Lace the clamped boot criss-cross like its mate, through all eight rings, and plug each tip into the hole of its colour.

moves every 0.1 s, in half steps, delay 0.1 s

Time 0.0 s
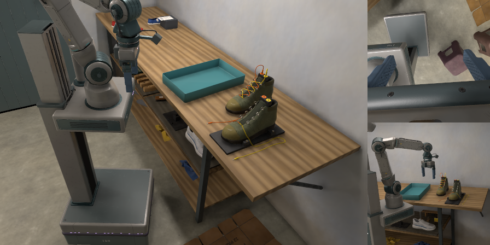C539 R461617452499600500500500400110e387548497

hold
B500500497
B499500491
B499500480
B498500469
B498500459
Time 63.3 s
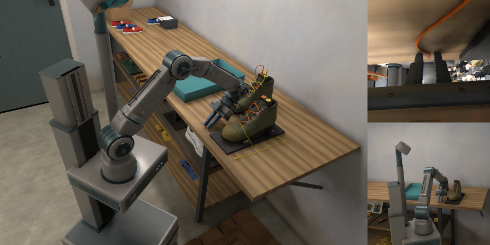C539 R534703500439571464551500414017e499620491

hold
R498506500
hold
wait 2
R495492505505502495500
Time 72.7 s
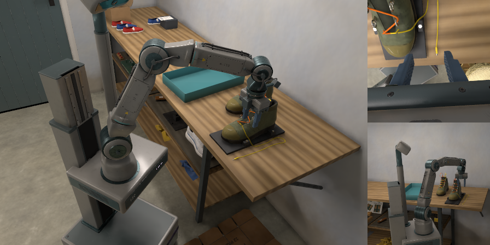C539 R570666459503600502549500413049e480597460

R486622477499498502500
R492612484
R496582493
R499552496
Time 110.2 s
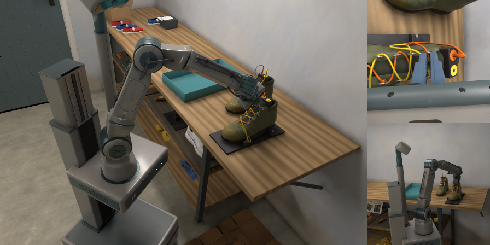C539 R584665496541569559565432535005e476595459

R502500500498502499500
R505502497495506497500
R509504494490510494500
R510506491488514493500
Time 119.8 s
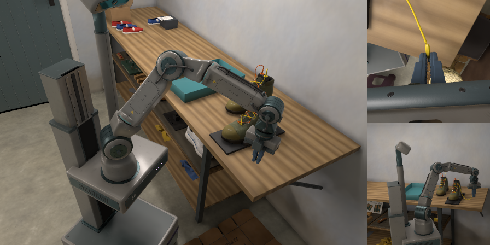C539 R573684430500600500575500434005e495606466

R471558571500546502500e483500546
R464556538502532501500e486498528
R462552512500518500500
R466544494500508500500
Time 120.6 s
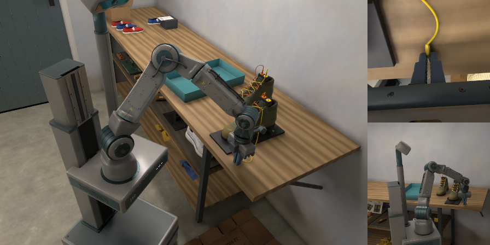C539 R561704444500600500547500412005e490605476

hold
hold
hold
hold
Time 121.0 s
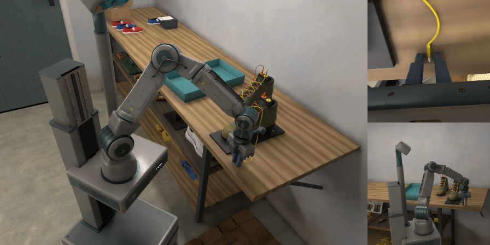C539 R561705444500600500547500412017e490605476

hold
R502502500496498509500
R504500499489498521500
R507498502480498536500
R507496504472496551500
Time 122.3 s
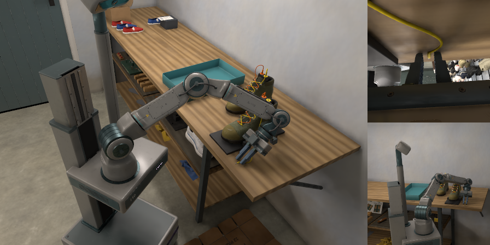C539 R564702446439570464550500413017e517639486

hold
R500506498502500500500
hold
hold
hold
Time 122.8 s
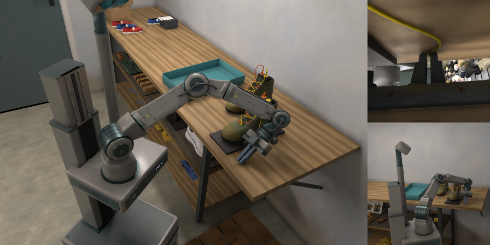C539 R564702445439570464550499414006e518639486

R499492502505500495500
R499474502507502488500
R505442503513504476500
R517420508518506466500e458430482
R538410519523504459500e457432476
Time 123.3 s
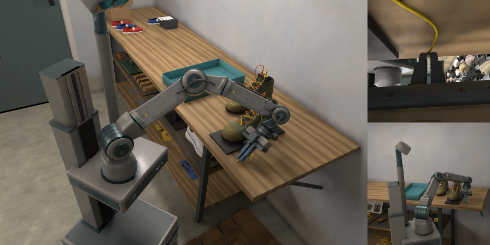C539 R564697446444576468549500413006e514633485

R557410531525502452500e462440472
R571412538528502448500e465444470
R579412542529500445500e467452469
R580412546529500445500e468456471
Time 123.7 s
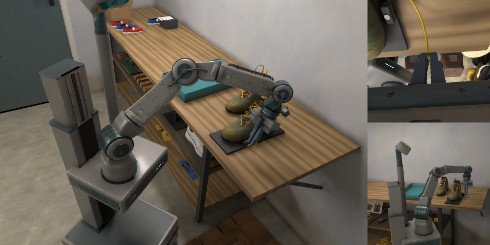C539 R575679452472595484547500412006e506620480

R579414550531500445500e463458476
R567422561532500440500
R555430573534500438500
R539438589533500436500
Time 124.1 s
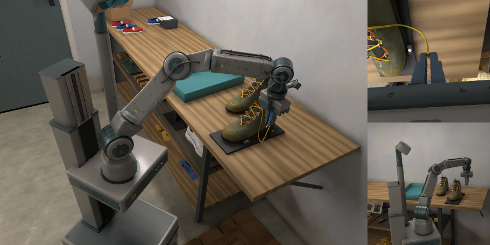C539 R591662462511599506547500412006e498611475

R529448600535500435500
R517462599530500441500
R506474587525502452500
R494494567515502469500e448478497
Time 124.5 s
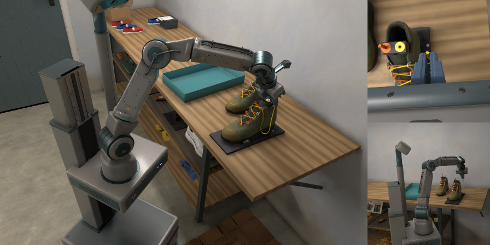C539 R597651481551581528548500412006e480599473

R486508551509500485500
R486514534
R489510521
R494506510
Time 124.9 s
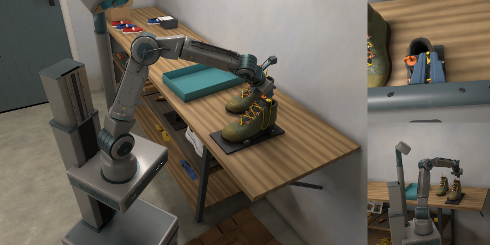C539 R595651493562571534547500412006e472596472

hold
hold
hold
R500504500
R500510502
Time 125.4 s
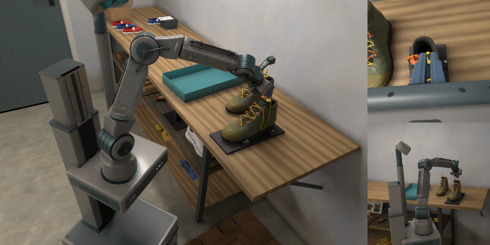C539 R595652493562571534547500412006e471596473

R503514503
R505512503
R507510502
R504510501
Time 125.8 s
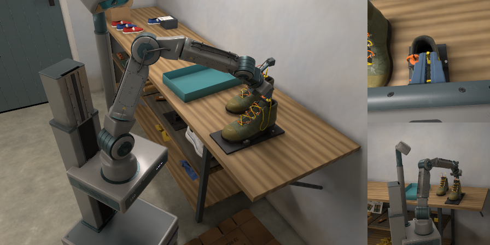C539 R595654494562571533547500412006e472596473

R502510500
R500512500
R500512500
R500514500
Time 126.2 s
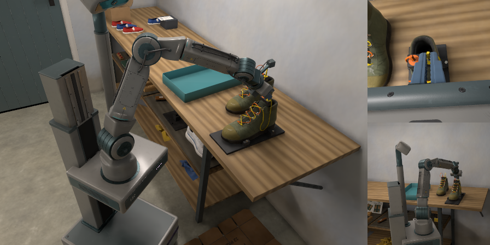C539 R596655494562570534548500412006e473596473

hold
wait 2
R500510500
R500508500
R500504500
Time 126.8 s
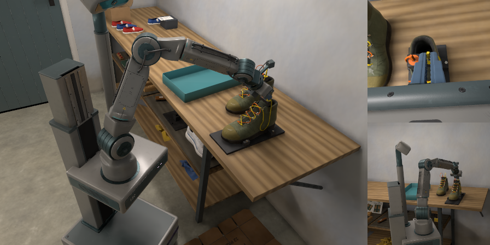C539 R596656494563570534547500412006e473596473

R500502500499500502510
R500502500498500500508
hold
hold
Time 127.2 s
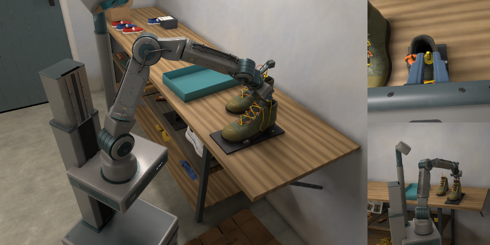C539 R596656494562571533547500412014e473596473

R500498500499500502500
R500494500496500509500
R502488501490500519500
R505480503482500535500
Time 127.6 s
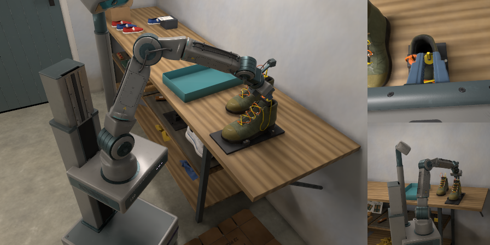C539 R596655494559574532547500412014e474597474

R505476503475500548500
R504478499474500546500
R501484498482500534500
R500490500490500519500
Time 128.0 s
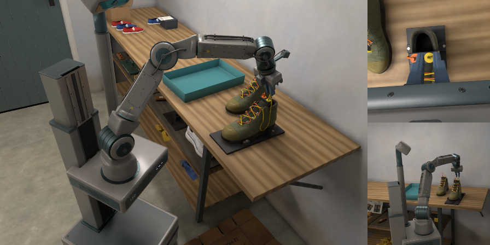C539 R597650494535592518547499412014e487606482

hold
R498500500
hold
hold
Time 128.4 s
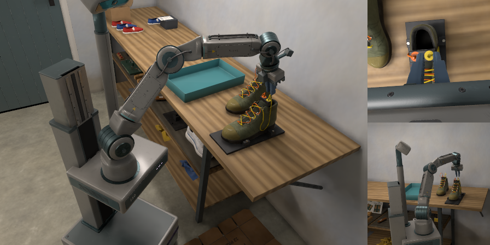C539 R597650494530594516547499412014e492610482

R500500502500500500487
hold
R500500500
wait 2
R500506500
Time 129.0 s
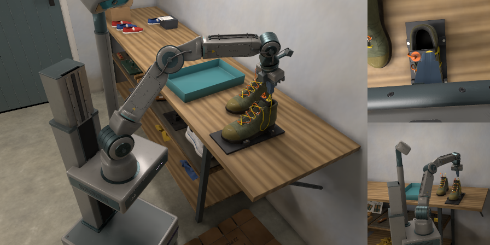C539 R597650495530594516547499412000e492610482

R500512500
R500516500e498502509
R500516498
R500518500
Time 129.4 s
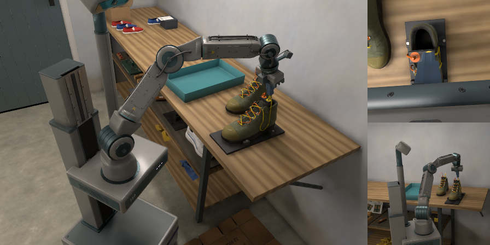C539 R597652495530594516547499412000e492610483

R500518500
R502526501500500502500
R505532503
R507532502
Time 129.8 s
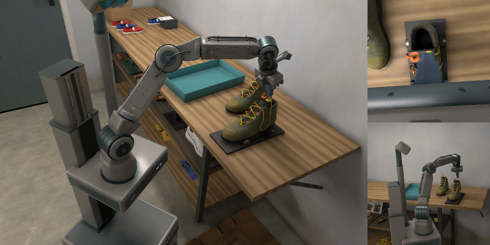C539 R597654495531594516547500412000e491609483

R505530503
hold
hold
R505526503
R504520501
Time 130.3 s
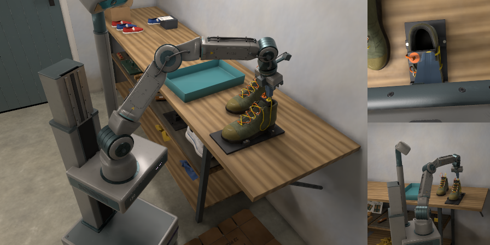C539 R597654495532593516547499412000e491609483

R502510501
R500494500
R496466499
R486436495499500502540
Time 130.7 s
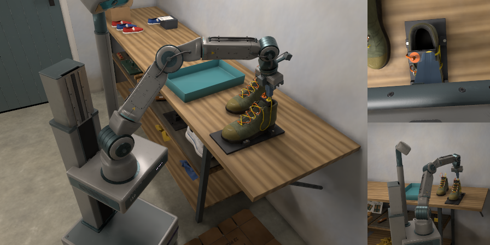C539 R597653495530594516547500412000e492610483

R456426482496500507540
R426432469493500514540
R399438461490500519537e448464488
R390444458489500521500e441464488
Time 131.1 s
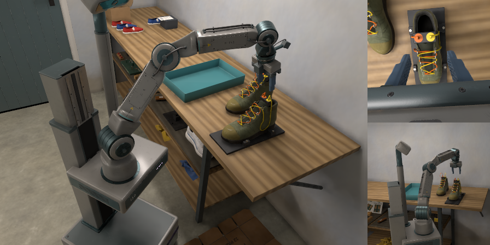C539 R586639490524596513547500412072e489606480

R407458466490500519500e450470488
R431468472493500514500
R463484485
hold
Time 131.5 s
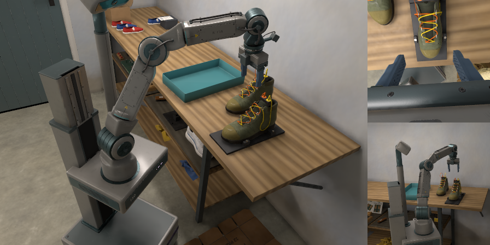C539 R569630484513599507547500412077e478600477

hold
hold
hold
R500500498
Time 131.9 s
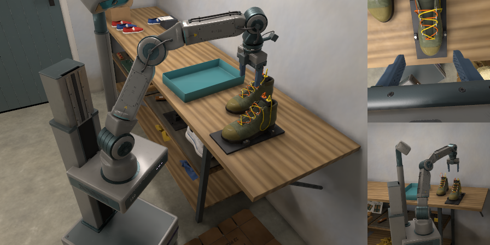C539 R568630484513599507547500412077e477599477

hold
hold
hold
hold
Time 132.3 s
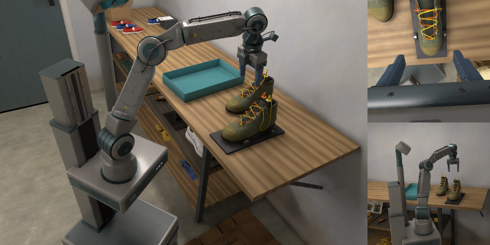C539 R568630483513599507547500412077e477599477

hold
hold
hold
hold
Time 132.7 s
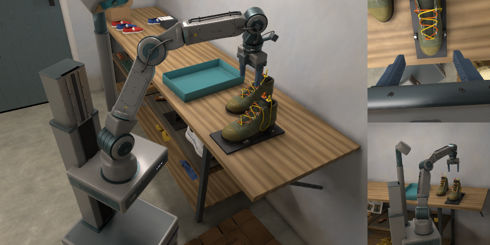C539 R568630483513599507547500412077e477599477

done
